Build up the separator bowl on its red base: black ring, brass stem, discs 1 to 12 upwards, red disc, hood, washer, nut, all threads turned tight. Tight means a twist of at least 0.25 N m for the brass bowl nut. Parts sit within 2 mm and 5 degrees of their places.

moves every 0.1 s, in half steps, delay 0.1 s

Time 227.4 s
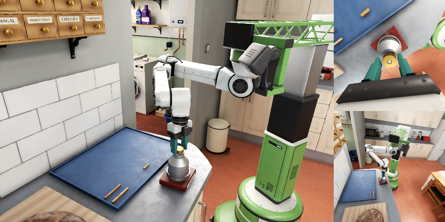C524 R513636458500600500574500567046e501565539

R500500500500398500500
R500500500500396500500
R500500500500396500500
R500498500500398500500
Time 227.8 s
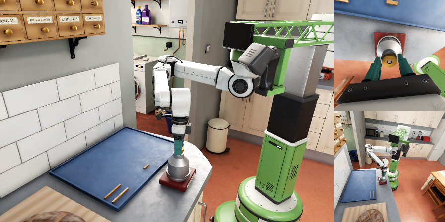C524 R513636458500600500511500599046e501565539

R500498500500398500500
R500500500498396499500
R502500501498396499500
R502500501500398500500
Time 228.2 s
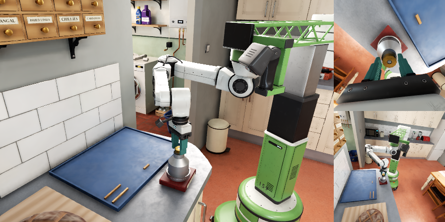C524 R513636458500600500440500580046e501566539

R500500500499398502500
R500500500500396500500
R500498500500396500500e500508504
R500498500500398500500
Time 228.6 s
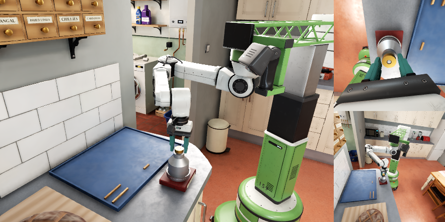C524 R513636458500600500401500516046e501566539

R500500500500398500500
R500500500500396500500
R500500500500396500500
R502500501500398500500
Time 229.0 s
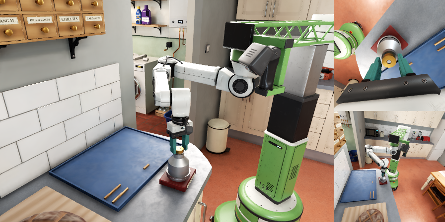C524 R513636458500600500418500443046e501567539

R502500501500398500500
R500498500500396500500
R500498500500396500500
R500500500500424500500
